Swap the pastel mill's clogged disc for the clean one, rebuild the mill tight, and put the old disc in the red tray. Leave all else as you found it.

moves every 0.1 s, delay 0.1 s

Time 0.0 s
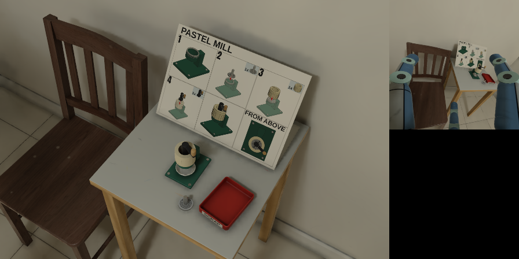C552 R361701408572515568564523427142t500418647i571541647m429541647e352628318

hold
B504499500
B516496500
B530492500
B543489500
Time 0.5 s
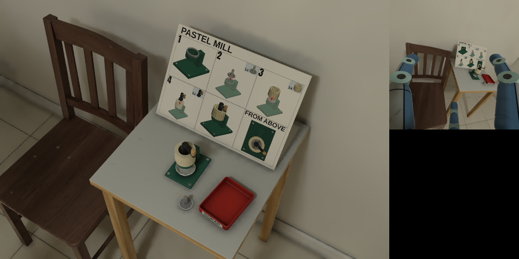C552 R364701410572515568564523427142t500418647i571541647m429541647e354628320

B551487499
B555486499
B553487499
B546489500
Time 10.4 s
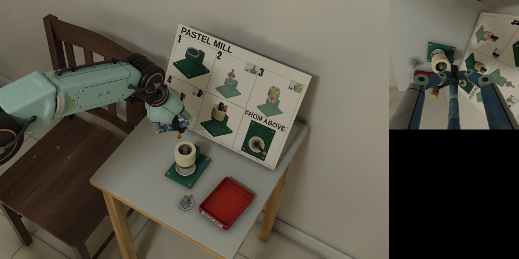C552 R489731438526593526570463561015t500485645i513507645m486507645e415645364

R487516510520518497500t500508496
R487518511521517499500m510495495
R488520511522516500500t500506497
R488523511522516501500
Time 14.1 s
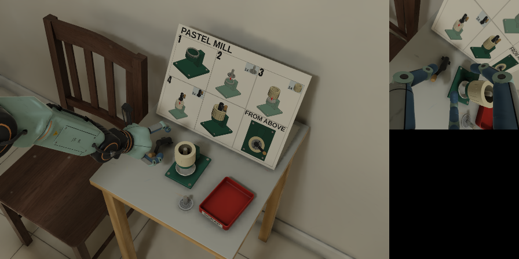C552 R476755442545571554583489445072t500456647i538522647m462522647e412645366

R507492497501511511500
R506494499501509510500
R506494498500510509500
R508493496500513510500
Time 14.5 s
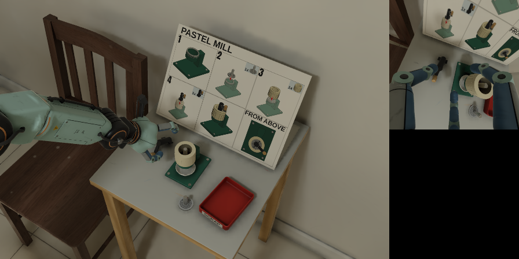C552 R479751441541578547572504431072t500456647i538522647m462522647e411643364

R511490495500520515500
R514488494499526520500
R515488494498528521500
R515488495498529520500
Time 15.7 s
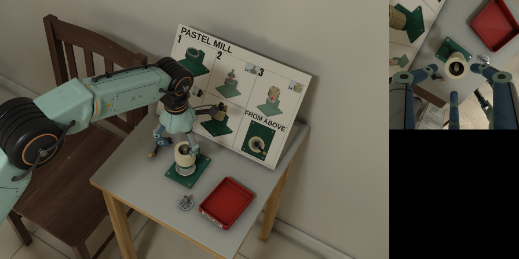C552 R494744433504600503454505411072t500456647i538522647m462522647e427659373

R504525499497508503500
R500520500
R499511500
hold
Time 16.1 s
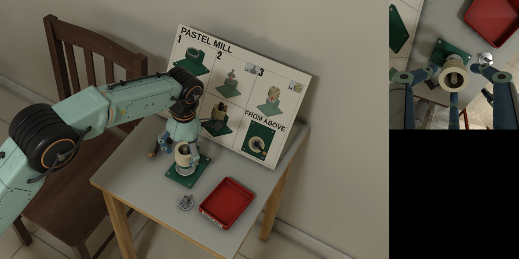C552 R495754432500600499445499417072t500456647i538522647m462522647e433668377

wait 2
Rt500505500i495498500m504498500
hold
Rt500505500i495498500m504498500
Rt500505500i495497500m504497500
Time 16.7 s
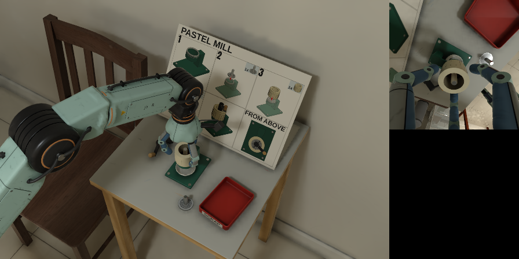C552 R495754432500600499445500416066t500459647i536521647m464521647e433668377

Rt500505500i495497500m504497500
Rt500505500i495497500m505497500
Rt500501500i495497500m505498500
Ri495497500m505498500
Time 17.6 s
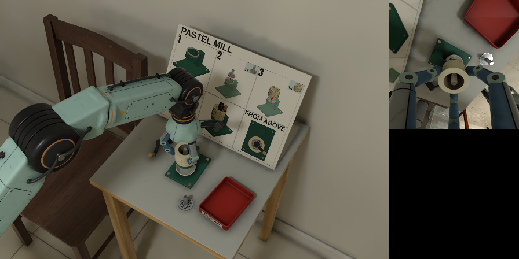C552 R495754432500600499445500416051t500465646i528516647m472516647e433668377

R500499500500473500500
R499499500500454500500m530485485
R499499500500446500500i474479485m532489485
R499498500500445500500i475477485m533491485
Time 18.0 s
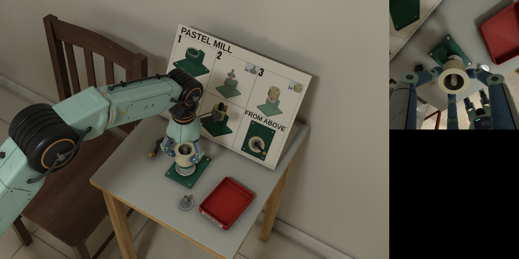C552 R495754432500600500490500401048t500467646i525519646m470511646e433667377

R499498500499445500500
R500498500499446500500
R500499500499445501500
R500498500500446501500
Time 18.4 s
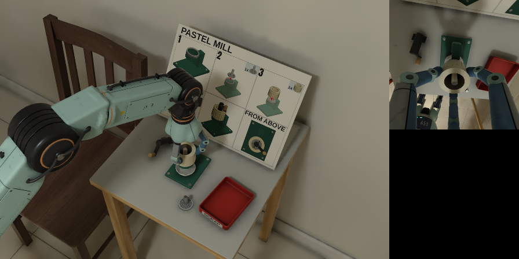C552 R495754432501600500566499425048t500467646i527518647m473514646e432667377

R500498501500445501500
R500498501499446500500i472477484m531489485
R500498501499445500500
R499498501499445500500
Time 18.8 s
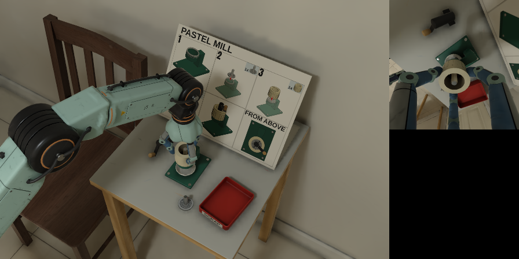C552 R495754432500600500600500499048t500467646i527518647m473514646e433667377

R499498501499446500500
R499498501499446501500
R499498501499446501500
R499498500499446500500t500523491i473476483m532490484
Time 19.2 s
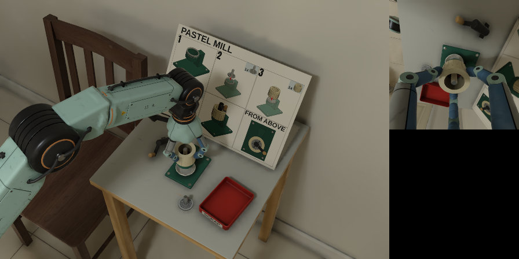C552 R495754432500600500569500573049t500467646i527518647m473514646e433667377

R499498500499446500500
R498498500499446500500
R498498500499445500500
R498498500499445500500
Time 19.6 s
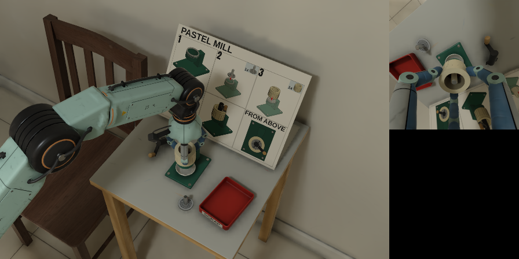C552 R496754432500600500493500600049t500467646i528517647m473515646e433667377

R498498500499446500500
R498498499499446500500
R498498499499446499500
R498498499499446499500
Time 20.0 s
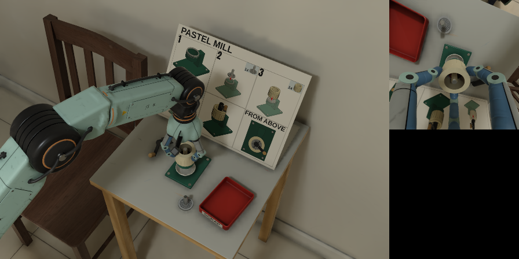C552 R495754433500600500421500562049t500467646i529517647m474515646e433668377

R499498498499446500500m531491485
R499498498500446500500
R499498498500446500500
R500498498500453500500
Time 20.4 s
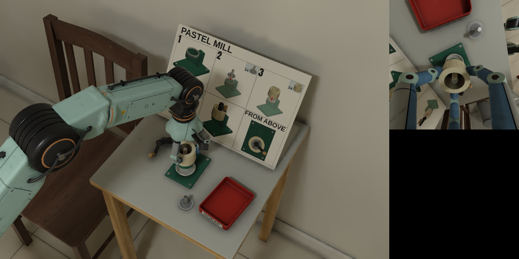C552 R495754433500600500401500484049t500467646i529516647m474515646e433668377

R500498498500473500500
hold
R500498498500499499500
hold
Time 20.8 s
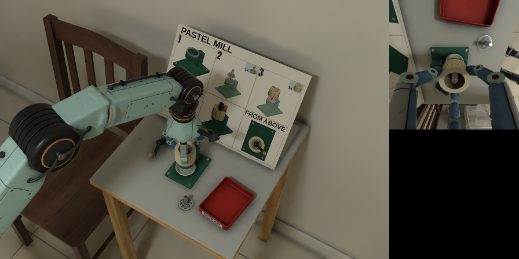C552 R495754433500600500412500452049t500467646i530516647m475516646e433668377

hold
R501498498t500516495i479485491m519492492
Rt500504499i495496499m505498499
Rt500498500i501501500m499501500
Rt500497500i503501500m497502500
Rt500494500i506503500m493505500
Rt500491500i507504500m490506500
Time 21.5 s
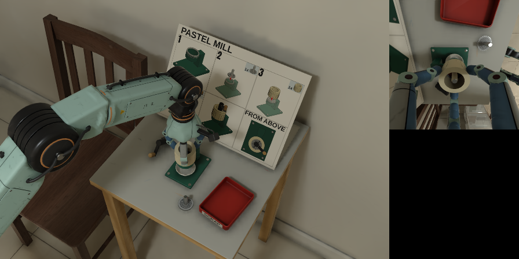C552 R495753432500600500412500452054t500464646i531517647m472517647e432667377

Rt500494500i505504500
Rt500498500i502502500m495502500
R500500500500507500500i500501500
R500500500500528500500m500499500
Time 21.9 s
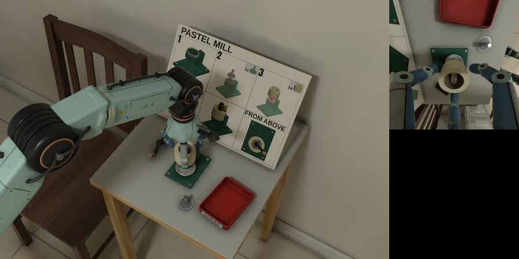C552 R495753432500600500412500452070t500457646i537521647m463522647e432667377

R500500500500546500500
R500500500501553500500
R500500500501555500500
R500500500500555500500
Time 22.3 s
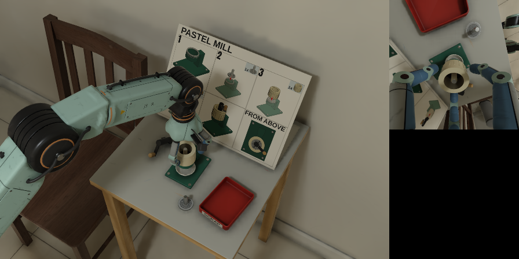C552 R495753432500600500400500509069t500457646i537521647m463521647e432667377

R500500500500555500500
R500500500501555500500
R500500500501554500500
R500500500500555500500
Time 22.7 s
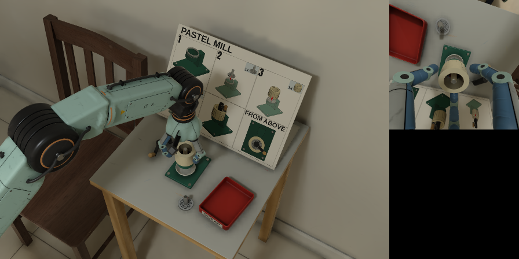C552 R495753432500600500440500580069t500457646i537521647m463521647e432667377

R500501500500554500500
R500501500500555500500
R500500500501555500500
R500500500501554500500
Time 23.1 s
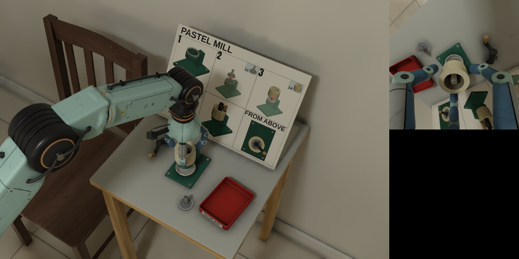C552 R495753432500600500519500598069t500457646i537521647m463521647e433668377

R500500500500555500500
R500500500500555500500
R500500500501554499500
R500500500501555499500
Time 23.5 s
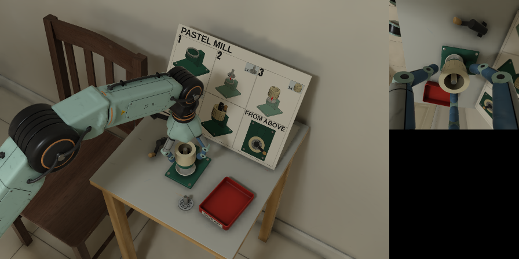C552 R495753432500600500585500552069t500457646i537521647m463521647e433668377

R500500500500554500500
R500500500500555500500
R500500500501555500500
R500500500501555500500
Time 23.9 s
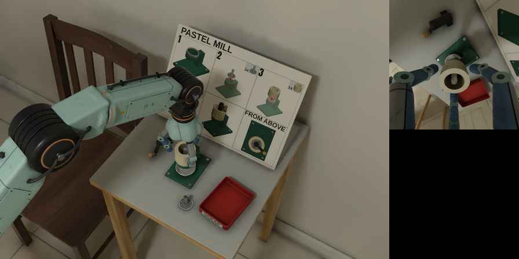C552 R495753432500600499596500473069t500457646i537521647m463521647e433668377

R500500500500554500500
R500500500500554499500
R500500500500555499500
R499500500501555500500
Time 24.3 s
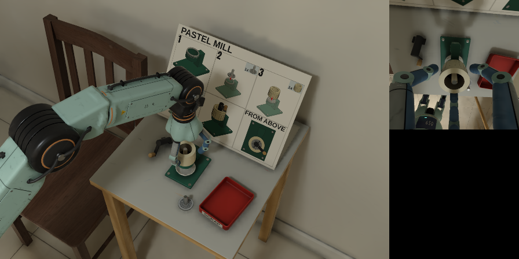C552 R495753432500600500544500410069t500457646i537521647m463521647e433668377

R500501500501555500500
R500500500500555499500
R500500500500548499500
R500500500500526500500
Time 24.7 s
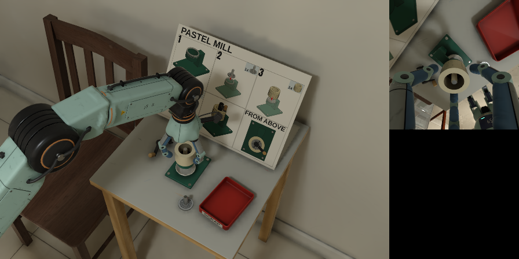C552 R495753432500600500463500407069t500457646i537521647m463521647e432667377

R500500500500509500500
hold
hold
Rt500505500i495498500m504498500
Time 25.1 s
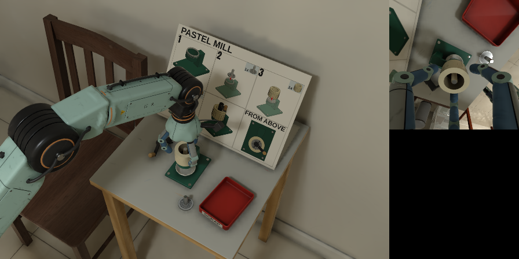C552 R495753432500600500441500419069t500457646i537521647m463521647e432667377

hold
Rt500505500i495497500m505498500
Rt500505500i495497500m505497500
Rt500505500i495497500m505497500
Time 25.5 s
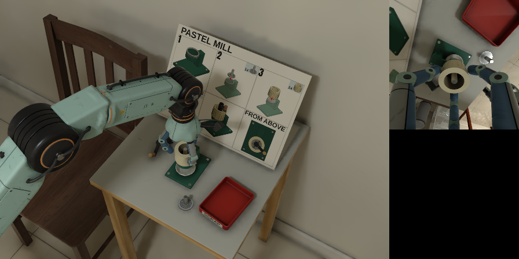C552 R495753432500600500442500419060t500462646i532519647m467519647e432667377

Rt500505500i495497500m504497500
Rt500505500i499499499m505497500
R500500500t500499500m505497500
Rt500507498i490494496m509495497
Rt500516494i478487491m519489491
Rt500525490i468482484m528483484
Rt500525490i469482484m529483484
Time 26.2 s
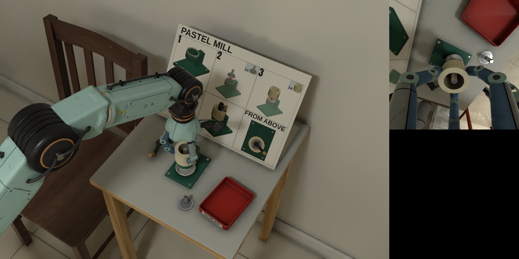C552 R495754432500600500442500419049t500467646i529517646m473516646e432667377

R500499500500493500500i470482485
R500499500500474500500
R500499500500457500500i471481485m528484485
R500499500500450501500
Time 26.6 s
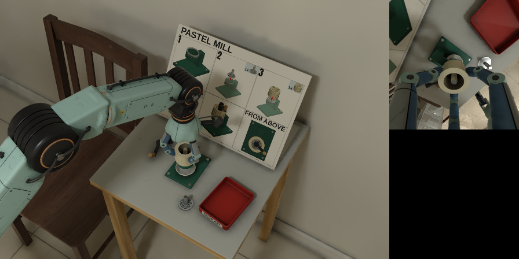C552 R495754432501600500465500406048t500467646i528517646m473516646e432667377

R500499500499449501500
R500499501499448500500
R500499501500449500500
R500499500500449501500
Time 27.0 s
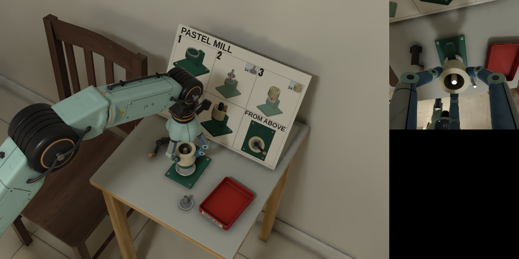C552 R495753432500600500541499409048t500468646i528517646m473516646e432667377

R499499500499449500500
R499499500499449500500
R499499500499449501500
R499499500499449501500
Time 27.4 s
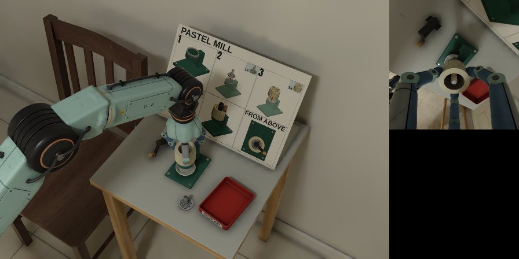C552 R495753432500600500593500464048t500468646i528517646m473516646e432667377

R499499500499449500500t500523491i472480485m528482485
R499499500499449500500
R499499500499449500500
R499499500499449501500
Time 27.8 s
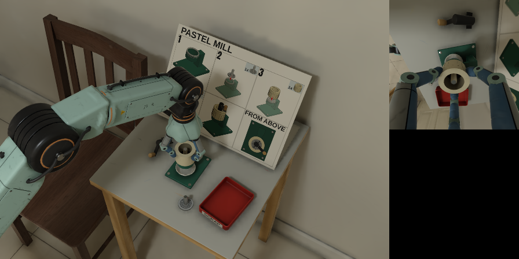C552 R495753432500600500592500540048t500468646i528517646m473516646e432667377

R499499500499449501500
R499499500499449500500
R499499499499449500500
R499499499499449500500
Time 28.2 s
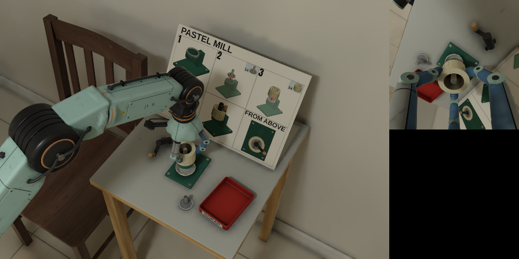C552 R495753432500600500538500593048t500468646i528517646m473516646e433667377

R499499499499449500500
R499499499499449500500i473479485
R499499499499449500500
R499499499499448500500
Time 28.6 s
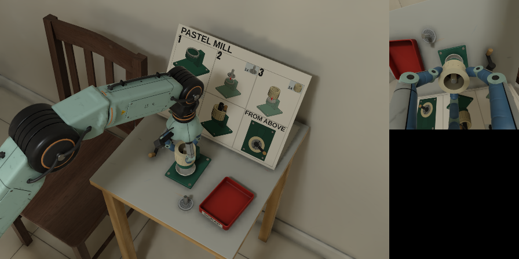C552 R495753432500600500462500592048t500468646i528517646m473516646e433667377

R499499499500449500500
R500499499500449500500
R500499499499449500500
R500499499499448499500
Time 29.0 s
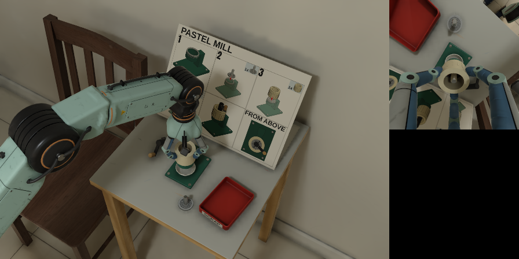C552 R495753432500600500408500539048t500468646i528517646m473516646e433667377

R500499499500448500500
R500499499500449500500
R500499500500456500500
R500499500500475500500
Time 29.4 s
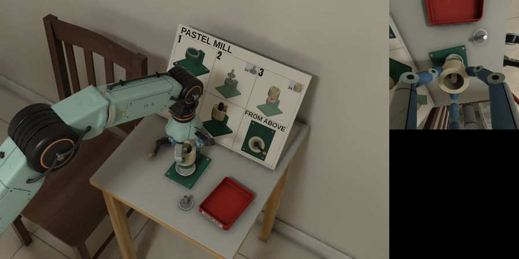C552 R495753432500600500407500464048t500467646i528517646m473516646e432667377

R500499500500492500500
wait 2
Rt500516494i482486492m519488491
Rt500504499i495496499m505497499
Rt500498500i501501500m499501500
Rt500497500i503502500m497502500
Rt500494500i505503500m493504500
